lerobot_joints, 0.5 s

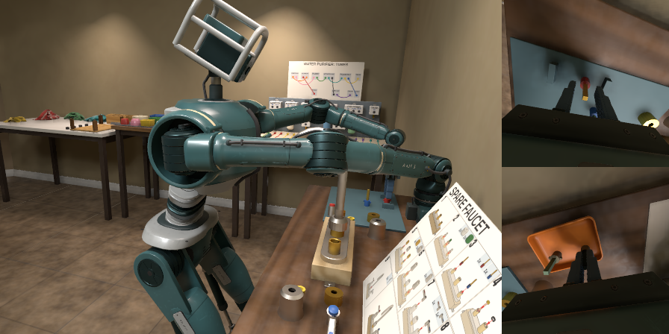R joints 94 -2 -111 42 109 -79 40, 598 -24 51, 1 0 -100, 0 -100 0, 7. L joints 104 49 -122 68 107 -74 18, 549 404 51, 0 0 -100, 8 -100 0, 36. Torso joints 358. Base. Camera 413 -899 458, -28 92 -26, 95 30 3
{"right_j1.pos": 94.3, "right_j2.pos": -1.6, "right_j3.pos": -111.4, "right_j4.pos": 41.8, "right_j5.pos": 108.6, "right_j6.pos": -78.7, "right_j7.pos": 40.5, "right_grip.pos": 6, "left_j1.pos": 104.1, "left_j2.pos": 49.1, "left_j3.pos": -122.0, "left_j4.pos": 67.5, "left_j5.pos": 107.1, "left_j6.pos": -74.3, "left_j7.pos": 18.0, "left_grip.pos": 33, "t1.pos": 357.9, "forward.pos": 0.0, "left.pos": 0.0, "turn_left.pos": 0.0}

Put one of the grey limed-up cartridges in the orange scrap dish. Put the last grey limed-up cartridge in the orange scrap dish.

{"right_j1.pos": 94.2, "right_j2.pos": -1.9, "right_j3.pos": -111.5, "right_j4.pos": 41.4, "right_j5.pos": 108.4, "right_j6.pos": -78.8, "right_j7.pos": 40.5, "right_grip.pos": 20, "left_j1.pos": 103.9, "left_j2.pos": 49.1, "left_j3.pos": -122.0, "left_j4.pos": 67.6, "left_j5.pos": 107.0, "left_j6.pos": -74.2, "left_j7.pos": 18.1, "left_grip.pos": 1, "t1.pos": 357.9, "forward.pos": 0.0, "left.pos": 0.0, "turn_left.pos": 0.0}
